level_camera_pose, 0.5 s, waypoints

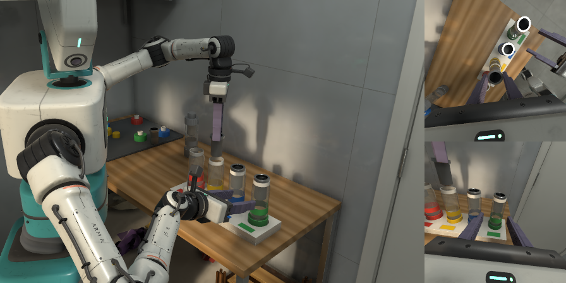R 95 567 960, 66 31 69, 72 0 -69, 68. L 31 446 1141, 0 100 0, -9 0 -100, 44. Camera 1547, 1 38 92, 100 -4 0
R524642490566531569572500431068 L508612535500600500491500400044

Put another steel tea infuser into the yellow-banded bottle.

L508616535500600500491500400032
